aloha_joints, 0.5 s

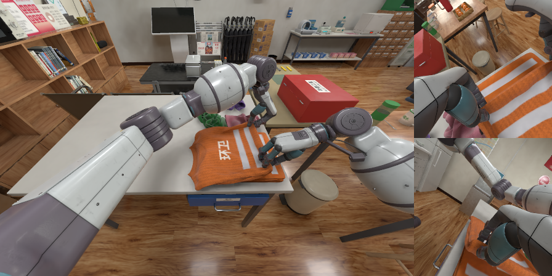R joints 43 57 -9 121 111 -77 -54, 520 -225 925, 0 35 -94, -1 94 35, 4, tips 21 43 153, 32 67 155, 6 66 156. L joints 102 0 -66 71 72 -90 -25, 736 -225 923, 0 35 -94, 0 94 35, 3, tips 19 -40 154, 25 -65 155, 4 -62 155. Torso joints 403. Base. Head 0 46. Camera 228 0 1355, 70 0 -72, 0 -100 0
[1.778, -0.001, -1.156, 1.239, 1.253, -1.573, -0.435, 0.03, 0.019, -0.040, 0.154, 0.025, -0.065, 0.155, 0.004, -0.062, 0.155, 0.742, 0.992, -0.155, 2.114, 1.936, -1.338, -0.949, 0.03, 0.021, 0.043, 0.153, 0.032, 0.067, 0.155, 0.006, 0.066, 0.156, 0.403, 0.000, 0.000, 0.000, -0.001, 0.800]

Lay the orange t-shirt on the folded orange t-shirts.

[1.834, -0.063, -1.293, 1.136, 1.323, -1.472, -0.429, 0.00, 0.024, -0.074, 0.142, 0.029, -0.044, 0.146, 0.006, -0.052, 0.150, 0.643, 1.009, -0.089, 2.050, 1.979, -1.355, -1.073, 0.00, 0.024, 0.070, 0.143, 0.029, 0.048, 0.147, 0.007, 0.054, 0.150, 0.403, 0.000, 0.000, 0.000, -0.002, 0.800]
